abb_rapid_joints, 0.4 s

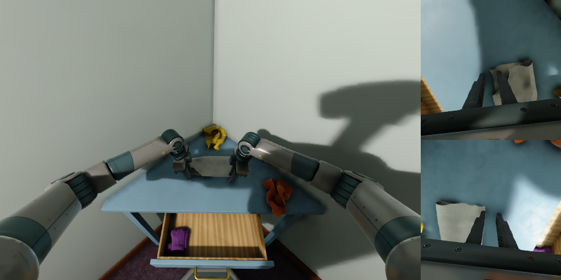R joints 45 28 -68 90 -124 79 -34, 572 -105 825, 1 17 -99, -100 2 -1, 26. L joints 44 25 -65 86 -125 80 -40, 589 102 822, 0 -17 -99, 100 -2 1, 28. Torso joints 875. Base. Head 0 49. Camera 135 0 1597, 66 0 -75, 0 -100 0
T_ROB_R: MoveAbsJ [44.6,27.6,-68.4,90.1,-124.2,79.0,-34.1], vmax, fine, tool0;
T_ROB_R: g_MoveTo 25.7;
T_ROB_L: MoveAbsJ [43.8,25.2,-64.9,85.8,-124.9,80.2,-40.0], vmax, fine, tool0;
T_ROB_L: g_MoveTo 28.4;
Set_torso [874.9];
Set_base [0.0,0.0,0.0];
Set_head [0.0,48.6];

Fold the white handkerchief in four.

T_ROB_R: MoveAbsJ [46.2,30.1,-66.5,93.7,-120.8,81.0,-34.1], vmax, fine, tool0;
T_ROB_R: g_MoveTo 28.7;
T_ROB_L: MoveAbsJ [45.2,26.6,-64.1,89.0,-123.2,82.9,-38.6], vmax, fine, tool0;
Set_base [0.1,-0.1,0.0];
